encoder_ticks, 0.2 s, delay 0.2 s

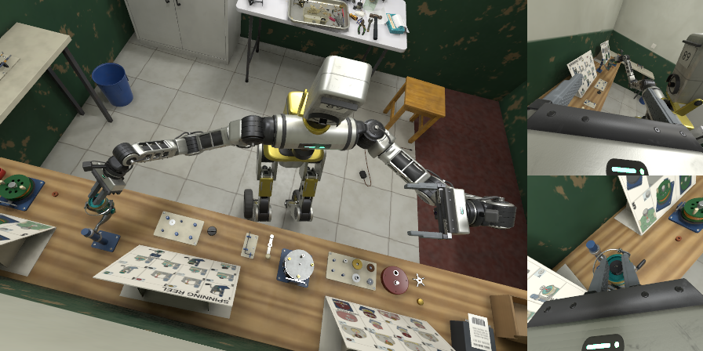R joints -15 50 70 93 -142 77 3, 266 -768 224, 51 -61 -61, -77 -64 0, 23. L joints 83 42 -26 81 -42 89 -21, 415 166 546, -11 -98 -15, -98 8 19, 110. Torso joints 361. Base. Camera 625 -291 1161, -44 11 -89, 4 99 11
1876,2618,2840,3101,428,2925,2082,23,2989,2528,1757,2967,1568,3061,1804,110,361,0,0,2048

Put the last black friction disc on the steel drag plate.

1875,2613,2838,3102,427,2920,2082,22,2989,2528,1757,2967,1568,3061,1804,110,361,0,0,2048
